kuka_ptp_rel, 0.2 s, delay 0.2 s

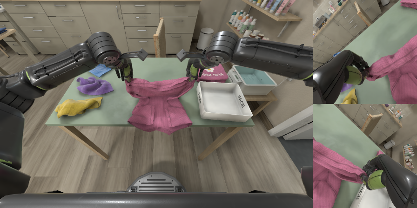R joints 101 46 -96 111 65 -73 65, 519 -157 162, -1 -1 -100, 100 8 -1, 0, tips 17 46 120, 21 61 125, 3 58 125, -13 54 121, -28 56 110. L joints 81 38 -70 110 54 -91 64, 519 124 161, -1 0 -100, -100 2 1, 0, tips 18 -48 121, 23 -60 126, 4 -54 124, -12 -52 122, -28 -54 109. Torso joints 358. Base. Head 0 52. Camera 99 0 520, 61 0 -79, 0 -100 0

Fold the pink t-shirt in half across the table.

R: PTP_REL {A1 0.18, A2 -0.06, A3 -0.28, A4 -0.09, A5 0.08, A6 0.18, A7 0.04}
R: SET_ring({ring_x 0.0, ring_y -0.9, ring_z 0.0})
L: PTP_REL {A1 -0.04, A2 -0.02, A3 -0.03, A4 -0.12, A5 -0.03, A6 0.09, A7 -0.07}
